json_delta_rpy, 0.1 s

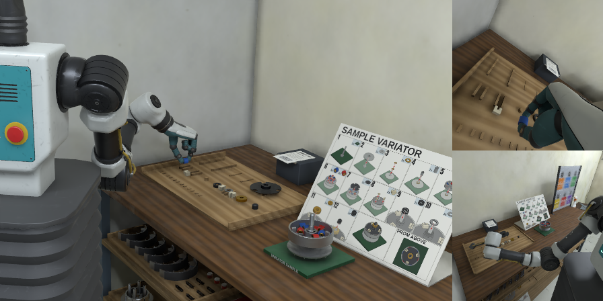R 573 -301 86, 7 -13 -99, 49 -86 15, 3, tips 15 33 124, 16 57 125, 6 45 62, -10 43 56, -22 42 51. Base. Camera -1314 -513 761, 95 4 -32, 6 -100 4

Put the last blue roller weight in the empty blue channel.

{"arm": {"grip": 0.01}, "base": {"forward": 4.1, "left": 2.5, "turn_left": -1.7}}
